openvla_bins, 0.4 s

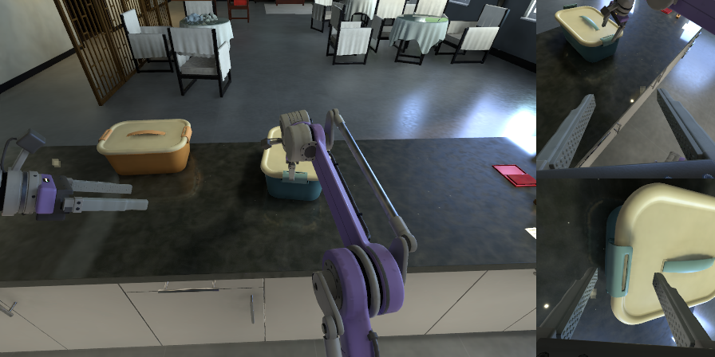R 83 -39 901, 6 41 91, 11 -91 40, 72. L -257 33 501, 70 9 71, 67 28 -69, 80. Camera 741, 0 -77 -64

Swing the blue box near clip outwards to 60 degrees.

136 143 149 121 125 128 167 128 128 128 128 128 128 255
